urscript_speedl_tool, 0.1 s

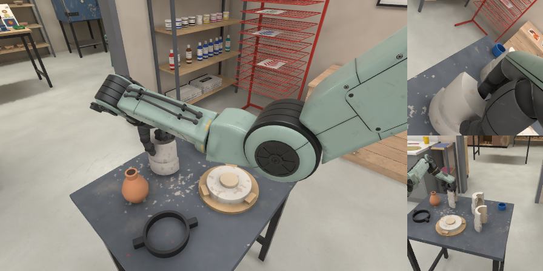R -142 432 537, 0 100 -1, 45 1 89, 15, tips 20 32 149, 20 79 150, 8 52 81, -14 49 72. Base. Camera 1364, 0 59 81, 100 -1 0

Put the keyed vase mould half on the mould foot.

speedl(in_tool([-0.052, 0.011, -0.094, 0.07, -0.04, -0.35]), a=5)
rq_move(254)
set_thumb([0.000, 0.000, 0.000])
set_index([0.000, 0.000, 0.000])
set_middle([0.001, 0.000, -0.013])
set_ring([0.000, 0.001, -0.010])
set_base([0.000, 0.000, 0.00])
